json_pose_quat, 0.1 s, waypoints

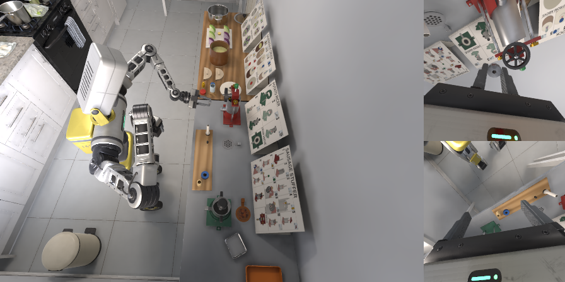R 260 -120 380, 0 1 -100, 50 87 1, 110. L 552 200 231, 95 -16 -25, 28 77 58, 28. Base. Camera 436 -575 1161, 9 47 -88, 99 -14 3
{"right": {"position": [0.260, -0.120, 0.380], "rotation": [0.000, -0.258, -0.966, -0.003], "gripper": 0.110}, "left": {"position": [0.552, 0.200, 0.231], "rotation": [0.594, 0.311, 0.728, 0.143], "gripper": 0.028}, "base": [0.000, 0.000, 0.000]}

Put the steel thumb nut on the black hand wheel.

{"right": {"rotation": [0.003, -0.256, -0.967, -0.001]}, "left": {"position": [0.569, 0.227, 0.233], "rotation": [0.648, 0.276, 0.697, 0.136], "gripper": 0.000}, "base": [0.001, 0.000, 0.000]}
